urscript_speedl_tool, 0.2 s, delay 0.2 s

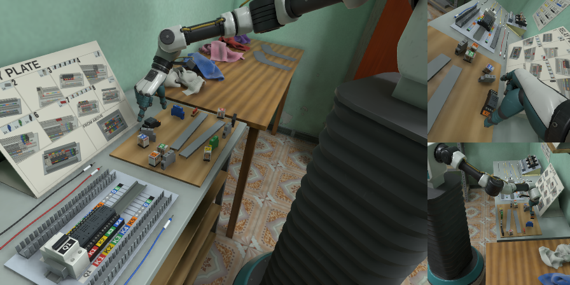R -156 463 804, 0 100 0, -55 0 -84, 72, tips 15 -12 123, 15 105 124, 6 44 74, -10 40 66, -21 39 60. Base. Camera 1322, 6 57 82, 99 -11 0

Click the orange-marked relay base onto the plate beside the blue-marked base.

speedl(in_tool([0.001, -0.002, -0.001, 0.00, 0.00, 0.00]), a=5)
rq_move(65)
set_thumb([0.000, 0.000, 0.000])
set_index([0.000, 0.000, 0.000])
set_middle([0.000, 0.000, 0.000])
set_ring([0.000, 0.000, 0.000])
set_little([0.000, 0.000, 0.000])
set_base([-0.053, -0.044, 0.08])
